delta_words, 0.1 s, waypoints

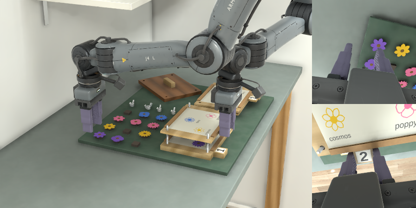R 193 662 1293, 0 100 0, 42 0 91, 33. L -188 664 1334, 0 100 0, 37 0 93, 44. Base. Camera 737, 0 41 91, 100 1 0

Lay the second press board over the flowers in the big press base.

R down 32 near 1 tipaway 0 close 9 L tipaway 0 B500500500
